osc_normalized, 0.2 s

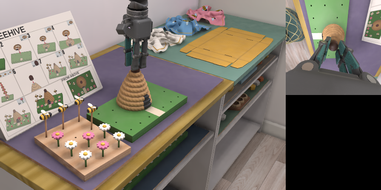R 716 -231 946, 0 0 -100, 82 -57 0, 26. Camera 350 752 1414, 28 -83 -49, -94 -35 5

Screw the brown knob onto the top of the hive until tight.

[0.003, 0.000, 0.000, 0.002, -0.002, -0.186, 0.75]
